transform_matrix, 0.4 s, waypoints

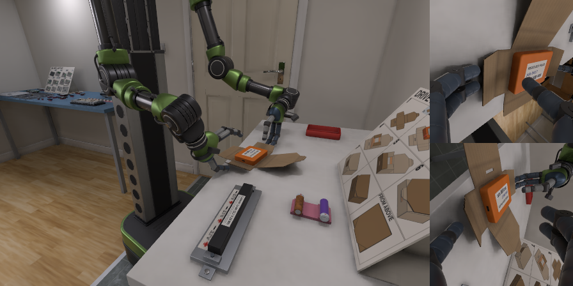R 476 -83 68, 15 90 -41, 7 40 91, 100, tips 0 -59 146, 12 58 147, -12 58 147. L 500 139 40, 1 -62 -79, 1 -79 62, 54, tips 0 36 145, 12 -35 147, -12 -35 147. Base. Camera 828 -599 355, -58 72 -38, 78 62 -2
right matrix: -0.987 0.067 0.147 0.476 0.161 0.402 0.901 -0.083 0.001 0.913 -0.408 0.068; gripper: 0.100; thumb: 0.000 -0.059 0.146; index: 0.012 0.058 0.147; middle: -0.012 0.058 0.147
left matrix: 1.000 0.011 0.013 0.500 0.017 -0.786 -0.619 0.139 0.003 0.619 -0.786 0.040; gripper: 0.054; thumb: 0.000 0.036 0.145; index: 0.012 -0.035 0.147; middle: -0.012 -0.035 0.147
base: 0.000 0.000 0.000

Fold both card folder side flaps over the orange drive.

right matrix: -0.987 0.067 0.147 0.476 0.161 0.402 0.901 -0.083 0.001 0.913 -0.407 0.068; thumb: 0.000 -0.059 0.145; index: 0.012 0.058 0.146
left matrix: 1.000 0.012 0.012 0.499 0.017 -0.788 -0.616 0.138 0.003 0.616 -0.788 0.037; index: 0.012 -0.035 0.146; middle: -0.012 -0.036 0.147
